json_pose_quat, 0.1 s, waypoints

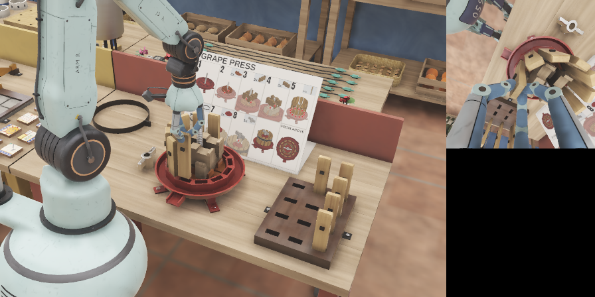R 280 -96 221, -2 0 -100, 100 0 -2, 7, tips 0 -17 146, 5 7 143, -6 7 143. Base. Camera -660 -647 946, 74 35 -58, 44 -90 2
{"arm": {"position": [0.280, -0.096, 0.221], "rotation": [0.008, -0.707, -0.707, 0.007], "gripper": 0.007, "thumb": [0.000, -0.017, 0.146], "index": [0.005, 0.007, 0.143], "middle": [-0.006, 0.007, 0.143]}, "base": [0.000, 0.000, 0.000]}

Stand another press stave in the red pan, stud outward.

{"arm": {"position": [0.280, -0.096, 0.206], "gripper": 0.006, "thumb": [0.000, 0.005, 0.133], "index": [-0.014, -0.008, 0.128], "middle": [0.012, -0.006, 0.129]}}
